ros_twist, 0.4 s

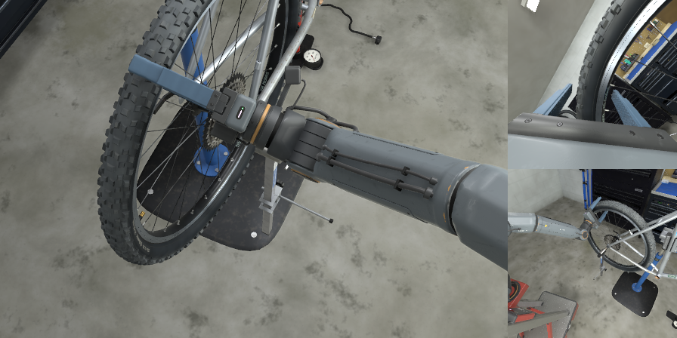R 700 -450 1368, 93 -27 24, 8 -49 -87, 98. Camera 467 47 2054, 8 -45 -89, -99 -11 -3

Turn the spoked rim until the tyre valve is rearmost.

twist: {linear: {x: -0.006, y: -0.013, z: 0.007}, angular: {x: 0.05, y: 0.00, z: 0.00}}
gripper: {position: 0.098}
